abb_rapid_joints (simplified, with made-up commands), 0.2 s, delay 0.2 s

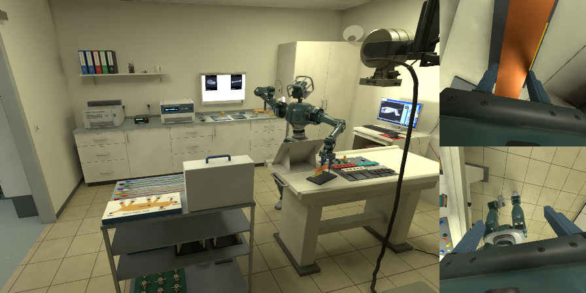R joints 143 41 -102 112 -45 98 -111, 319 -149 429, 0 0 -100, 0 -100 0, 110. L joints 87 68 -102 59 97 -77 -13, 473 576 102, 0 0 -100, -6 -100 0, 51. Torso joints 463. Base. Camera 2153 1372 876, -58 -74 -34, -79 62 -1
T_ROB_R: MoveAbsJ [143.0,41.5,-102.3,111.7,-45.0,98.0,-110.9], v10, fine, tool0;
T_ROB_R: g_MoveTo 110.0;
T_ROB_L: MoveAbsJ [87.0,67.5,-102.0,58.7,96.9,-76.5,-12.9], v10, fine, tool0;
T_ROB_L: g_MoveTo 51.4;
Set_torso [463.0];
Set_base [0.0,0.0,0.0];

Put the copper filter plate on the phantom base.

T_ROB_R: MoveAbsJ [143.0,41.5,-102.2,111.8,-45.0,98.0,-110.8], v10, fine, tool0;
T_ROB_L: MoveAbsJ [85.7,67.2,-101.9,58.2,97.2,-75.4,-13.1], v30, fine, tool0;
T_ROB_L: g_MoveTo 41.5;
Set_base [0.0,-0.1,0.0];
